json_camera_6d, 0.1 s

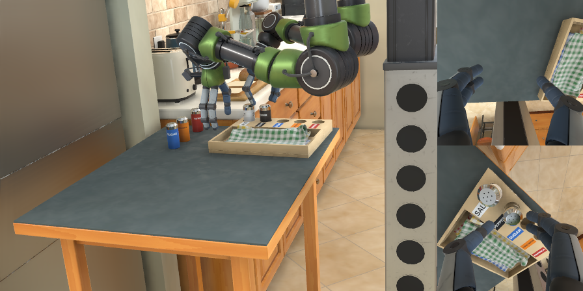R 144 -151 1875, 10 95 31, 91 -22 36, 54, tips 0 -36 145, 12 35 147, -12 35 147. L 2 -76 1494, 12 92 36, 40 -38 83, 92, tips 0 55 146, 12 -53 147, -12 -54 147. Base. Camera 525, -9 -95 -29
{"right": {"position": [0.144, -0.151, 1.875], "rotation": [-0.404, -0.241, 0.882, 0.909, -0.216, 0.357], "gripper": 0.054, "thumb": [0.000, -0.036, 0.145], "index": [0.012, 0.035, 0.147], "middle": [-0.012, 0.035, 0.147]}, "left": {"position": [0.002, -0.076, 1.494], "rotation": [-0.908, -0.047, 0.416, 0.401, -0.378, 0.834], "gripper": 0.092, "thumb": [0.000, 0.055, 0.146], "index": [0.012, -0.053, 0.147], "middle": [-0.012, -0.054, 0.147]}, "base": [0.000, 0.000, 0.000]}

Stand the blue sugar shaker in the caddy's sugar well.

{"right": {"position": [0.111, -0.162, 1.861], "rotation": [-0.396, -0.236, 0.888, 0.914, -0.197, 0.355], "gripper": 0.054, "thumb": [0.000, -0.036, 0.145], "index": [0.012, 0.036, 0.147], "middle": [-0.012, 0.035, 0.147]}, "left": {"position": [0.002, -0.076, 1.495], "rotation": [-0.908, -0.047, 0.416, 0.401, -0.378, 0.834], "gripper": 0.092, "thumb": [0.000, 0.055, 0.146], "index": [0.012, -0.054, 0.147], "middle": [-0.012, -0.054, 0.147]}, "base": [0.000, 0.000, 0.000]}
